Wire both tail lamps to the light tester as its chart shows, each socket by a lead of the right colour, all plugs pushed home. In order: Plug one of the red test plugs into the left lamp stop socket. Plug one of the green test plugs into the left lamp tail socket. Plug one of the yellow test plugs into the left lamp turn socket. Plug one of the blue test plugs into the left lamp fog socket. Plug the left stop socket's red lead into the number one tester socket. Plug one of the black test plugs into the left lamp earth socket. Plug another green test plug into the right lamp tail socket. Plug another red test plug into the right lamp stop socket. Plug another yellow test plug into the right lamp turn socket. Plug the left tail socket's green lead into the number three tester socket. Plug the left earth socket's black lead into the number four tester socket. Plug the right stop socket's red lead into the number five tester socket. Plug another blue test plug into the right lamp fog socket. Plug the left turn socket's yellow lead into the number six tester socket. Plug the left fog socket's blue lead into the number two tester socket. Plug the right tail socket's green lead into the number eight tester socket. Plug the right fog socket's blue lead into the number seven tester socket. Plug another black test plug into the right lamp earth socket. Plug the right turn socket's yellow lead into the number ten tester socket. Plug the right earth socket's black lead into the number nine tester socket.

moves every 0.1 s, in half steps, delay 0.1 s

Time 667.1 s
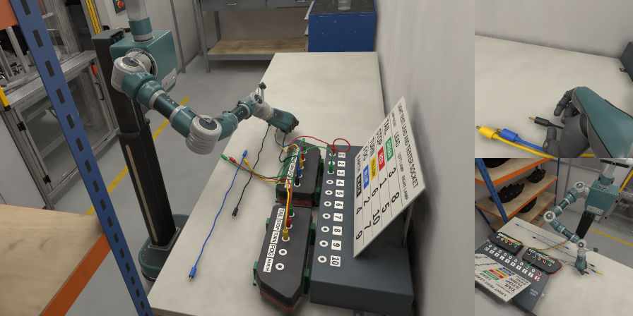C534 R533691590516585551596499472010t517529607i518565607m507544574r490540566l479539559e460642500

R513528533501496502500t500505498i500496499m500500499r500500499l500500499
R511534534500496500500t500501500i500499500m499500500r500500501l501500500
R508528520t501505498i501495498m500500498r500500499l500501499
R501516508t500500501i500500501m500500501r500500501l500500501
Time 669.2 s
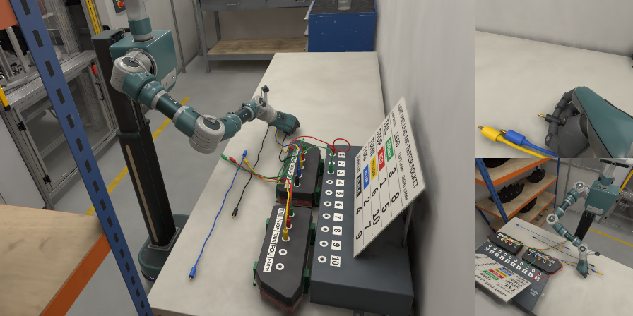C534 R536697595514585551597499475000t518537605i519558606m506544567r490540560l479540554e462645506

Rm500500497r500501497l500501498
R497504503
R495492504
R497476503m500501498r500501498l500501498
R498462501t501514492i502486492e509476490
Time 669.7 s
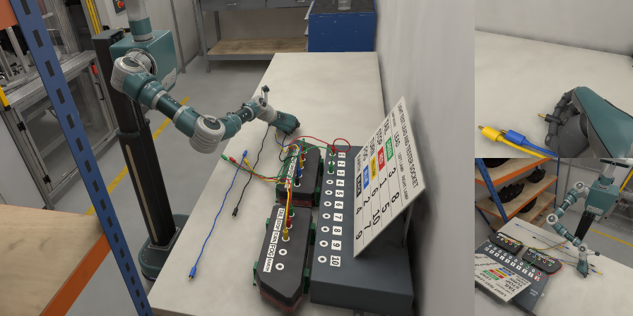C534 R536697595513585551597500475000t518537605i519558606m506544564r490541558l479541552e462645506

R498466501t501510495i501490495r500501498
R498482501t501506497i501493497m500501499r500501499l500501499
Ri501493497
Rr500501499
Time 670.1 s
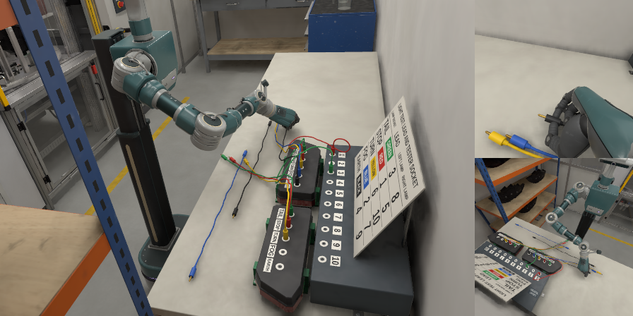C534 R536691595514585552597500475000t518536605i518558607m506545563r490542556l478542551e463642504

hold
hold
hold
hold
hold
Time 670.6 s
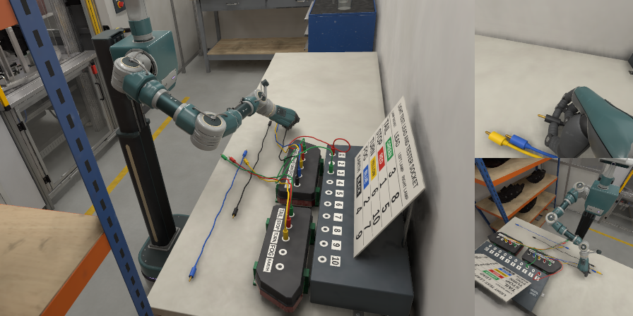C534 R536691595514585552597500475001t518536605i519558607m506545562r490543555l478542550e463641504

R494448490489490494500
R487398473480480487500e508428460
R475390443476476482500t500508497i501492496m500500501r499500500l500500501e491412435
R462418416474476482500t501510496i502490495e465422417
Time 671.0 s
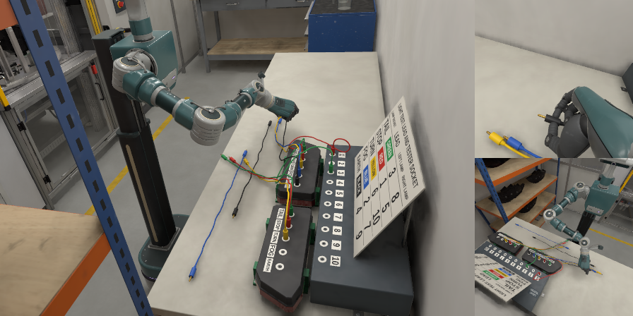C534 R533675588516589543598489486001t518536605i518558607m506545562r490543555l478542550e463630496

R457442397474476484500t501512494i502489493e441432407
R453460387475476486500t502513493i503487492
R452468384475476486500t502515492i503485491
R450470386477476485500t502516491i503484490e397450418
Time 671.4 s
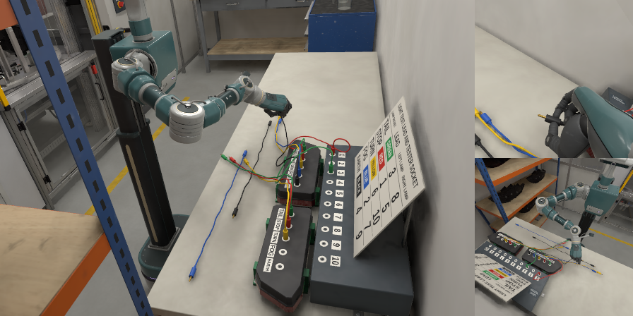C534 R525666567520593530598479503000t517536605i518558607m506545563r489543555l477542551e453620481

R450472386477478485500e389446428
R452472386477478485500
R452470386477478485500t503515492i502486492
R454470385477478485500t502513493i501488493m500500499
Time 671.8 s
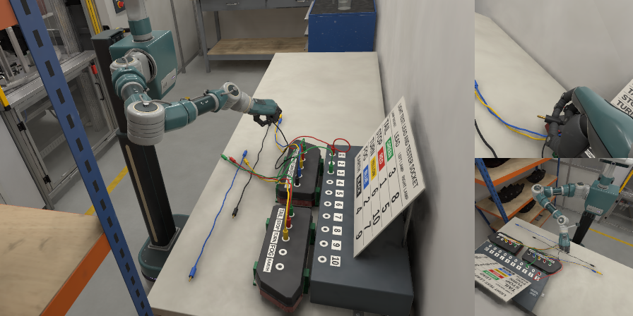C534 R515660541526595518592470523000t517536605i520557607m506545563r489543555l477542551e429610466

R462470388475476486500t502509495i501491495r500501500l501500500
R470472392475476486500t501507497i501493496
R486472400477478485500t502508496i501492495
R503474411477478485500t501507497i501493496e446480500
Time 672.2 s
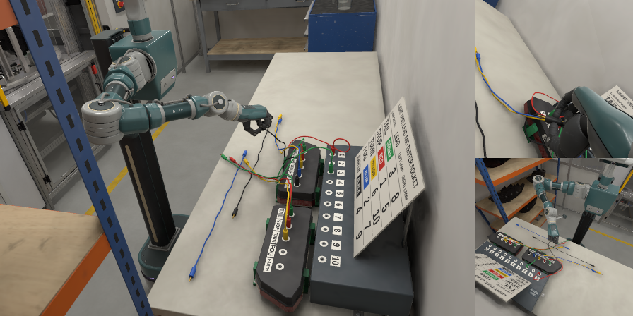C534 R508653514536593505582466545001t517536605i518558607m506545562r490543556l478543551e400603460

R514476417477478485500
R533472416474476484500
R548472416474476482500t502509496i502492496e514512499
R573470424474474482500t501508496i501493496
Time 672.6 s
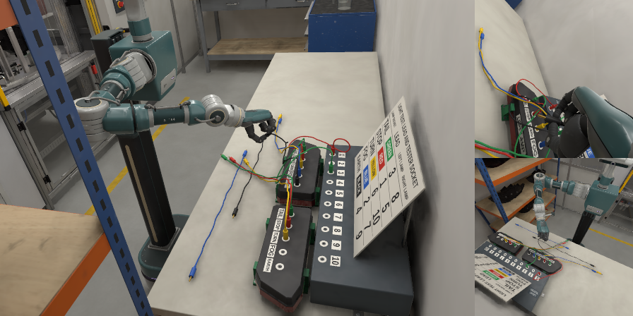C534 R515647495547588495569467564001t517536606i519558607m506545562r490543556l478543551e399602460

R591472431472474483500t502510495i502491495
R607470440474476482500t502512494i502489494m500500501
R610472447474476482500t502513493i503488493
R614474450474476482500t502515492i502486492e608514528
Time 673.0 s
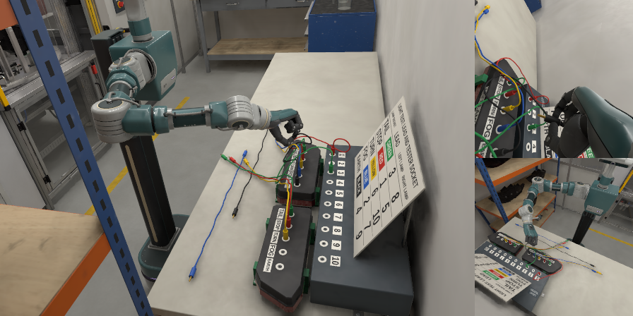C534 R534642482556582490555472579000t518536605i520558607m506545562r490543556l478543551e411603461

R614478450474478482500t502516491i501484490e616512538
R593510459473478481500t503517490
R565554470473476481500
R532586483474478482500
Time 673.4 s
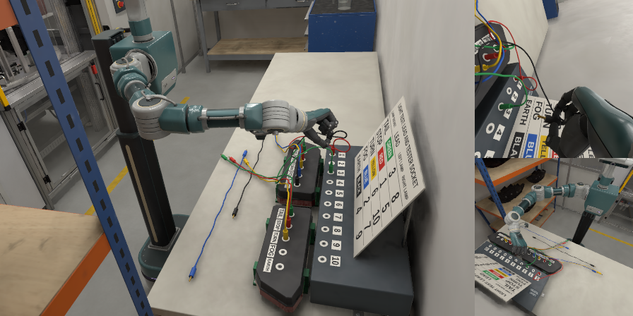C534 R557642472568572487537482591000t517536605i519557607m506545563r490543556l478543551e434607468

R509596494477482485500t503514492i502487492m500500499
R497588499483488490500t502509495i501491495r500500499
R496572501491494493500t502507497i500494497
R497544503i501494497
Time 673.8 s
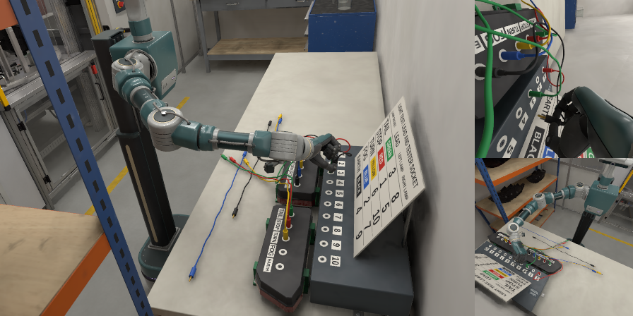C534 R560661470576564486525492597001t517536605i519557607m506545562r490543556l478542551e441619473

R498518505
hold
hold
hold
hold
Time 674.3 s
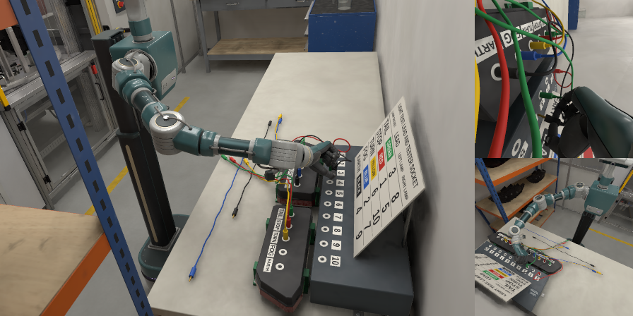C534 R560665470576563485524493597001t518536606i519558607m506545562r490543555l478542551e441623473

hold
R497494503
hold
hold
hold
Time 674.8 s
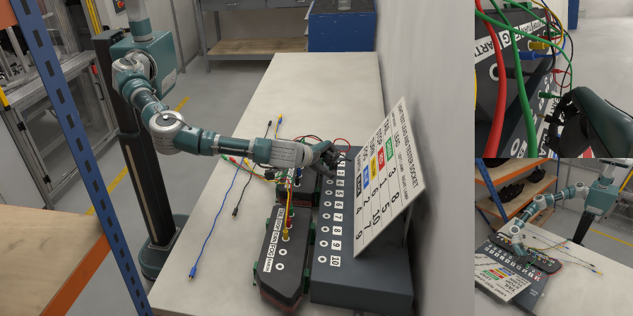C534 R560665470576563485524493597001t518536606i519558607m506545562r490543555l478542551e441622473

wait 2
R499506503497496493500
R501512502494494485500
R500512500495496487500
hold
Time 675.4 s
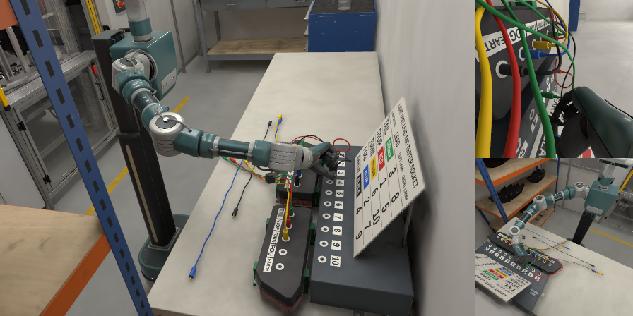C534 R560666470580558486521494597001t518536606i519558607m506545562r490543555l478542551e440625474

hold
hold
hold
R497498503501498502500
R496500506501496502500
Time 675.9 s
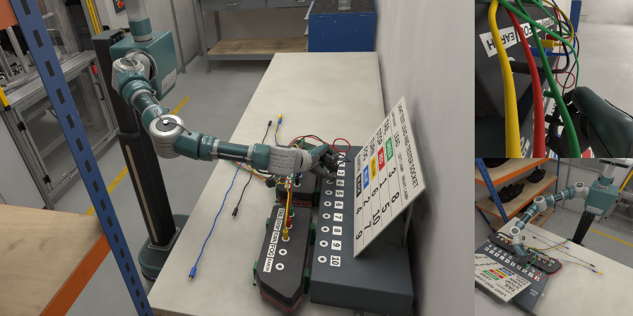C534 R560667470581557486521494598001t518536606i519558607m506545562r490543555l478542551e440626474

R496502506
R495506504
R495506504
R495506504
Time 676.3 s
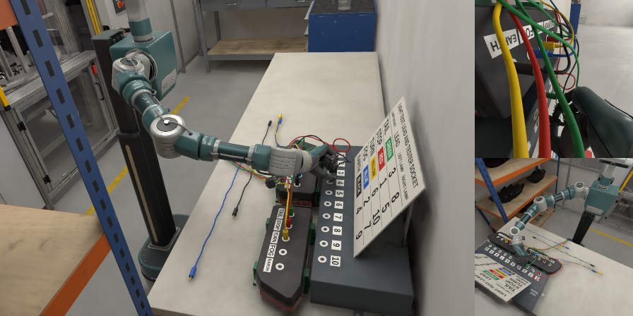C534 R560668470581558488519494598001t518536606i519558607m506545562r490543555l478542551e440626474

R493504503
R489502504
R487502505
R487506505t502509495i501491495m500500501r500500501
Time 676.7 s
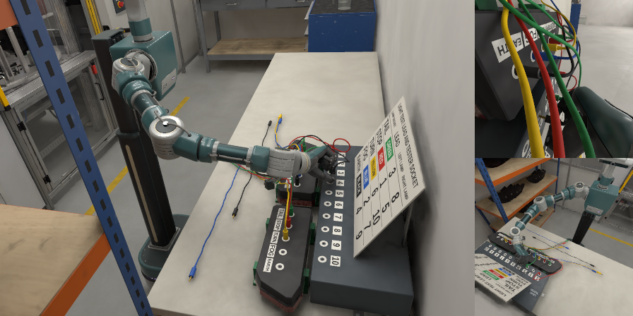C534 R558669471581558488519494598001t517536606i519558607m506545562r490543555l478542551e439627473

R491506504501500504500t503511494i502490494
R495506504501498508500t503513493i502488493
R498508505502498510500t502515492i503486492
R497508503502500510500t503517491i503484491
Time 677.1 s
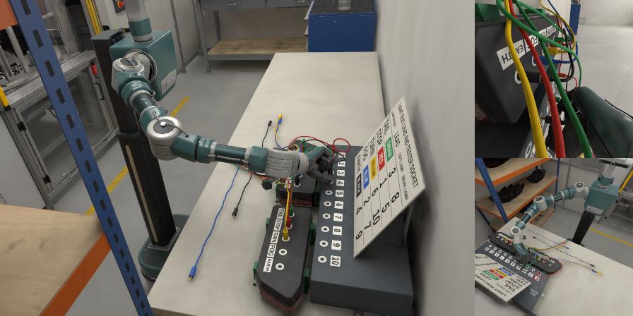C534 R557670471579560488519494598001t517536605i518558607m506545563r490543556l478542551e439626474

R497508503500500506500t503518490i504484490
R497510503
R497512503r500500499
R497516503
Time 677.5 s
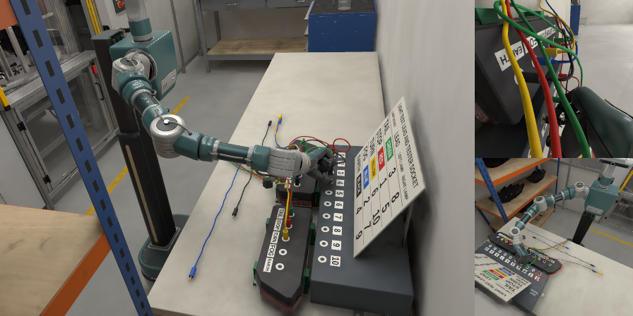C534 R557671471577563489520493598000t516536606i518558607m506545563r490543556l478542551e440626474

R497516503
R497518503
R497520503
R497524503
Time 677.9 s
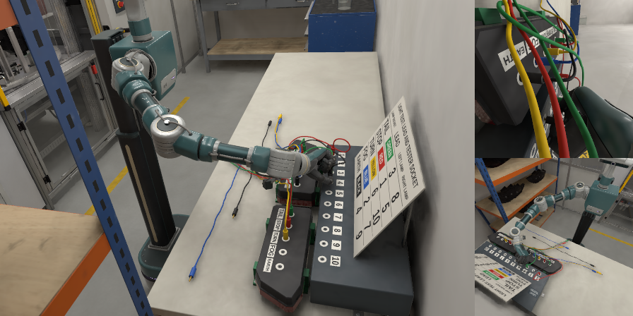C534 R557671471577563489520493598000t515536605i518558607m506545563r490543556l478542551e441627475

hold
hold
R497506503
R497498503500500500500t504512494i503489494m500499502r500499502l501499502
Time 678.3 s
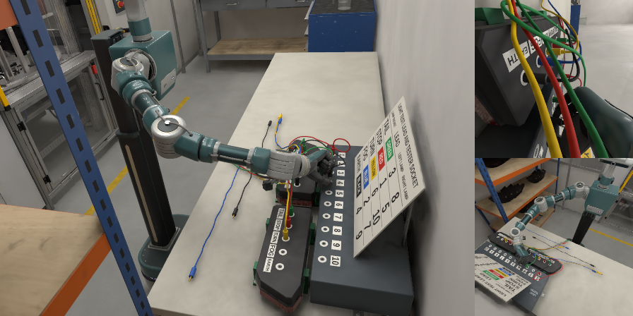C534 R557672471577563489520493598000t515536605i518558607m506545563r490543556l478542551e441627475

R497496503t502501499i500499499m500498507r500498506l500499503
Rt502493502i499507500m500499507r500499506l501497507
Rt500492501i495508500m500499508r500498508l500498504
R495496504501500502500t501492501i498508500m500498505r500499507
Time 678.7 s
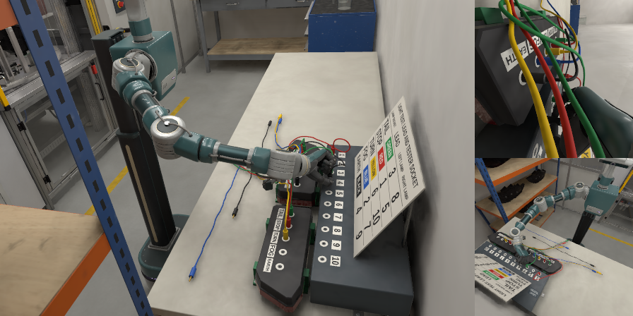C534 R557672471577563489520493598002t517535606i520560607m506544568r490541560l478541554e440627474

R480486508503500514500t500496500i499503500m500499505r500499505l500500502
R463472510504498526500t500499500m500501504r500500504
R454452510507496540500t500501500i500499500m500502502r500500501
R456438509510496552500m500501500r500500499l500500501
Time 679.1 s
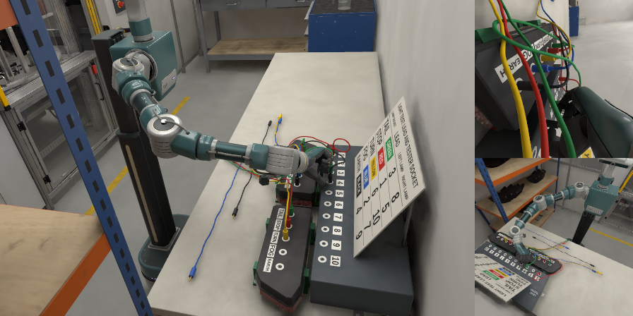C534 R552669472568573492520493598012t518528607i517567607m506543575r490540568l478539558e438621472

R461424509512500558500
R462414517516506556500l501500501
R452420536520520546500e495446493
R438438559520532535500
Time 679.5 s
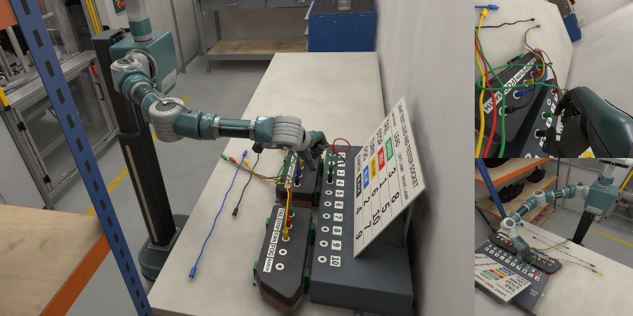C534 R544656474540592499523492597011t518528607i517566607m506544575r490540567l478539559e444611474

R418474576519536527500
R411508585520534524500
R413528589520534522500e416502467
R415534590520532522500e421498475
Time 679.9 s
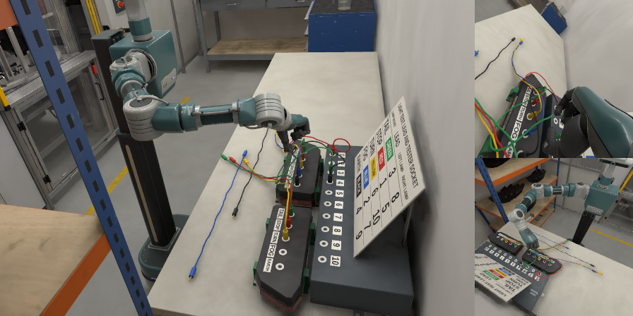C534 R527650488520598505548486587011t518529607i517566607m506543574r490540567l479539559e427606465

R413534590520532522500
R411534589518532523500
R410534587518532523500
R412534587517532521500
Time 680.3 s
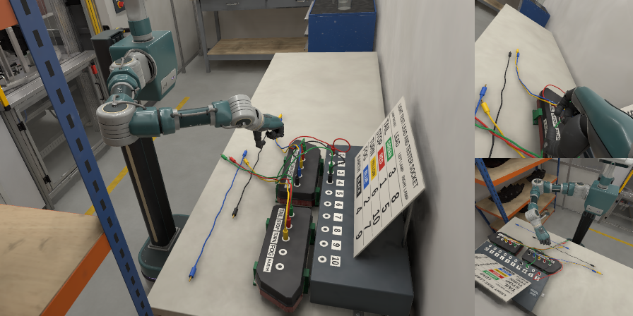C534 R509657507506599515569485570011t518529607i517566607m506543574r490540567l479539559e412606461

R412536587517532521500
R414538586520532522500
R421546579520534522500
R432558568518534523500e482504498
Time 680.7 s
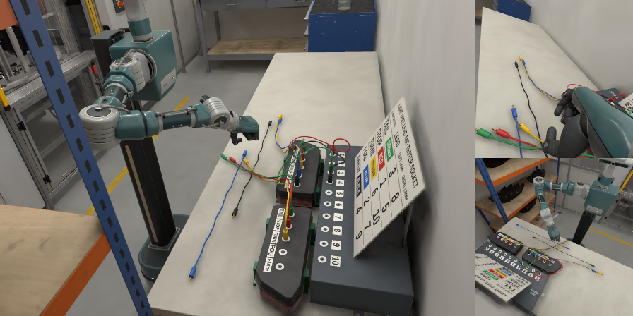C534 R490665525496596528586489550011t518529607i517566607m506543574r490540567l479539559e401607460

R454574546517532521500
R477588524516528517500
R492590507510520513500
R496576501506512509500
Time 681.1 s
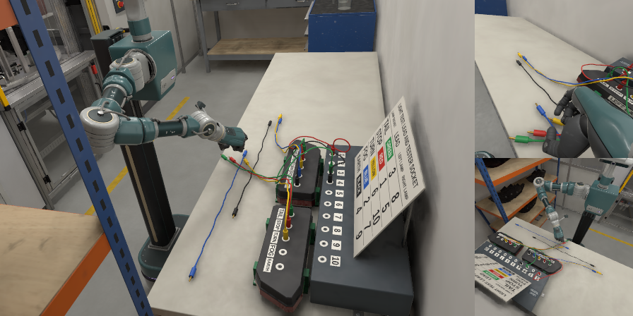C534 R479683535490590543596498527011t518529607i517566607m506543574r490540567l479539559e401611460

R499544503
hold
hold
R497498503
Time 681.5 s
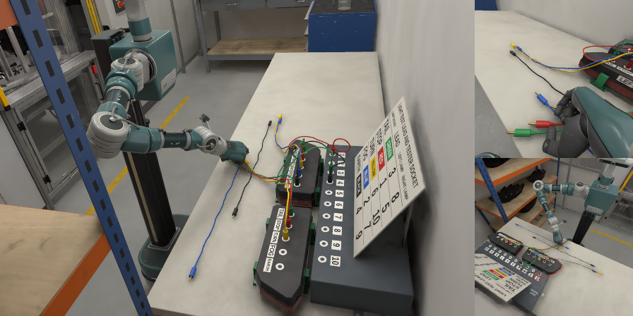C534 R479691535489589545597500524011t518529607i517566607m506543574r490540567l479539559e403613460

R498502505t500502500i500498500
R496514517500498500500t500502499i500498499m500500499r500500499
R496526527498496501500t500501500i500498500m499500500
R496530527498496501500t500502499i500497499m500500499
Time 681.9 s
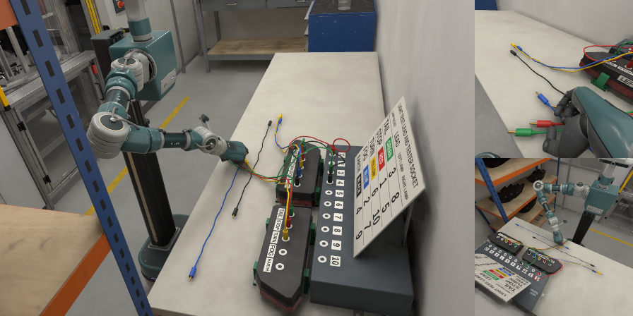C534 R479692536489589545597500524009t518530606i518565607m506543574r490540566l479539559e404614460

R497528519t500500501i500499500m500500501
R497516508t500502499i500498499m500500499
R497508503t500499501i500501501m500500501
hold
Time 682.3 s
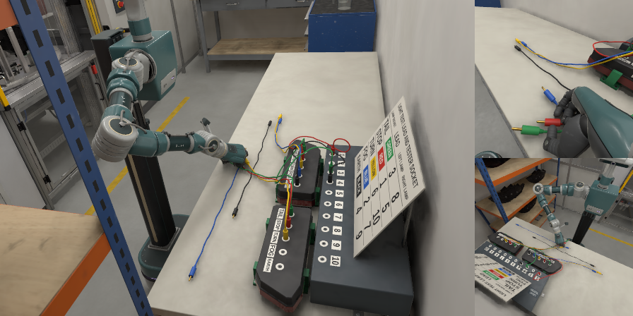C534 R479697540488589544597500526006t518532605i518563607m506543574r490540566l479539559e408617461

Rt499498502
Rt499498502r500501501
Rt499497502
Rt499500502i500499501
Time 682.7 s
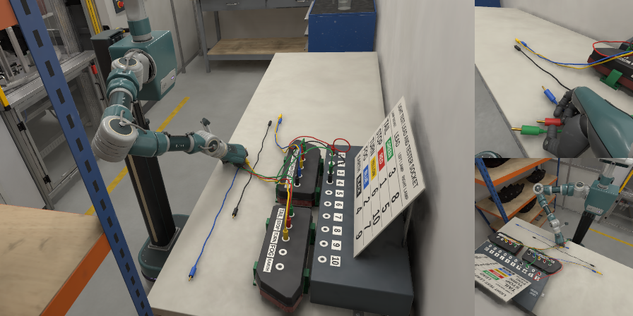C534 R479697540488589544597500526007t518531606i518563608m506543574r490540566l479539559e408617461

Rt499504501i500495500
R499508503
R500508504t500501501i501494500
Rt500498501i501495500
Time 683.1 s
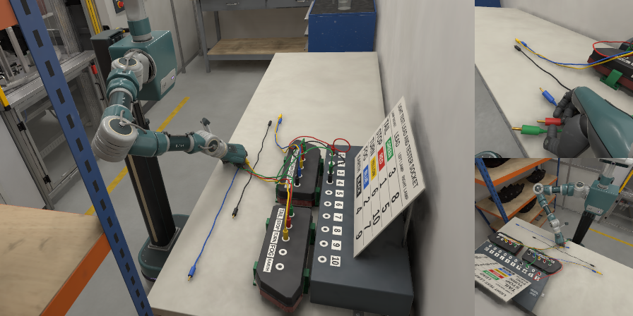C534 R479697540488589544597500526003t518533606i518560608m506543574r490541566l479539559e408617461

R499508503t500501500i501497499r500500499
R499508503t500509496i501491494m500500498r500500497l500500498
Rt501517492i503485490m500500497
Rt501519490i503484489m500500497r500500497l500500497
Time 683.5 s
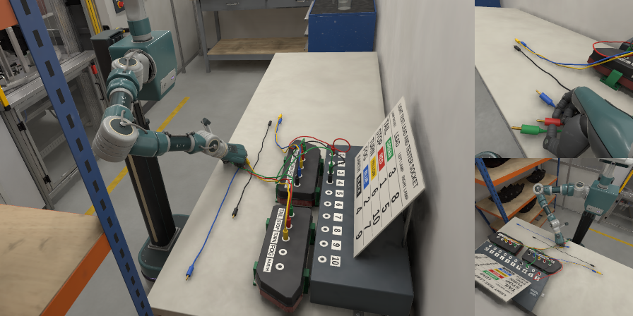C534 R479697540488589544597500526002t519533606i519557607m506543574r490540565l479540559e408617461

R497496503t501518491i503484491m500500497r500500497
R497482503m500500497l501500498
R495468504i503484490m500500497r500500497l501501498
R494462502t501518489i503483488m500500497r500500497l501501498
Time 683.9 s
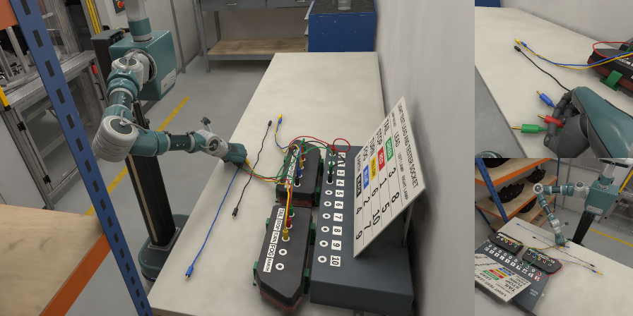C534 R479696540488589544597501526000t519535606i519557608m506543570r490540562l479540556e408617461

R494470502
Rm500500497r500501497l500500498
hold
Rm500500497l500500498
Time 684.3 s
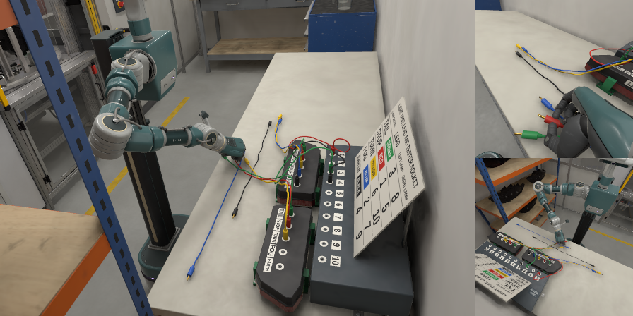C534 R478690540488589544597501526000t519535606i519557608m506543567r491541559l479541554e405615461

hold
Rm500501498r499501499l500501499
hold
R499502503
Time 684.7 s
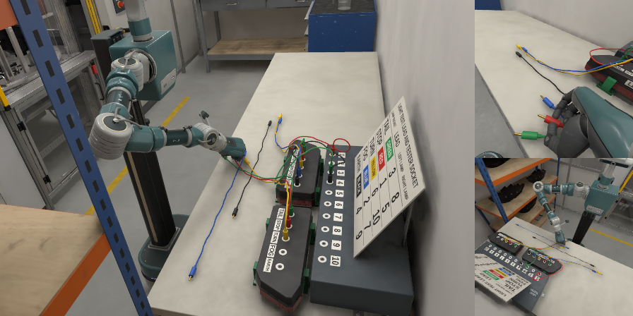C534 R479690540488589544597501526000t519535606i519557608m506543564r490541557l479541552e405615461

Rm500501500r500501499l500501499
hold
hold
hold
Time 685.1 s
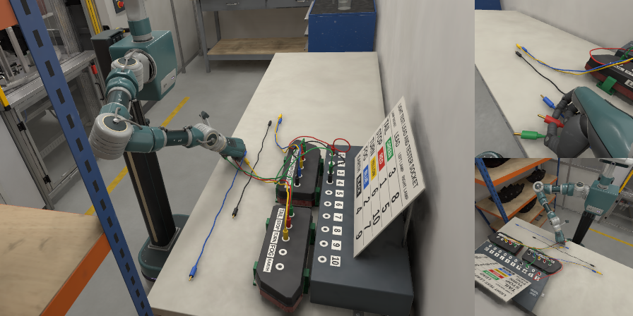C534 R479690540488589544597501526000t519535606i519557608m506545563r490542556l478542551e405615461

R504446500491492488500
R511394496483484479500e474456495
R525376486477480475500e477454496
R542390475477478475500
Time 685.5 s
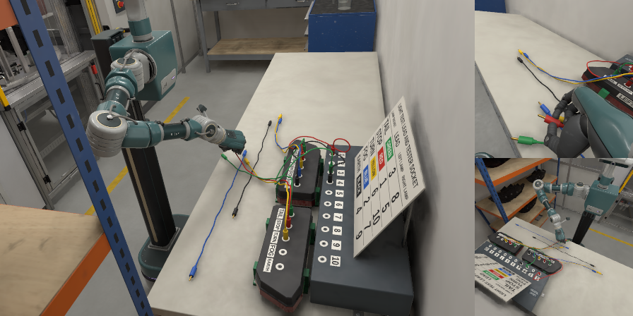C534 R480680539493592538595495531000t519535606i519557608m506545563r490543556l478542551e402610460

R564412460478478477500
R581434444478480477500
R591450436478480477500
R590460430480480476500
